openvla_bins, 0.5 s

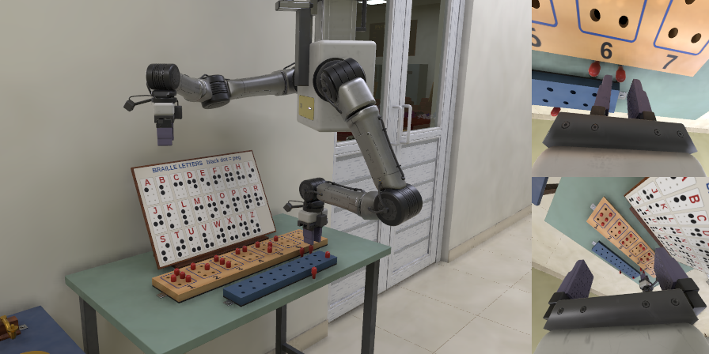R -285 -109 1301, -1 97 22, -15 -22 96, 94. L 157 209 1544, -1 98 22, 73 -15 67, 26. Base. Camera 581, 1 -98 -22

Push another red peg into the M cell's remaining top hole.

128 128 128 128 128 128 255 128 148 132 128 128 128 1 128 128 128
